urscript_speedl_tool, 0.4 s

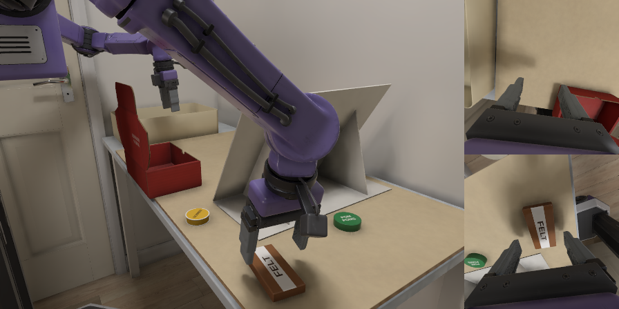R 60 289 412, -9 97 24, -93 0 -36, 83. L -218 170 1061, 7 100 5, 53 0 -85, 70. Base. Camera 1112, -1 31 95, 100 2 0

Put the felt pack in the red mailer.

speedl(in_tool([0.011, 0.000, 0.062, 0.00, 0.00, 0.00]), a=5) # right
rq_move(29) # right
speedl(in_tool([0.000, 0.000, 0.000, 0.00, 0.00, 0.00]), a=5) # left
rq_move(66) # left
set_base([0.000, 0.000, 0.000])
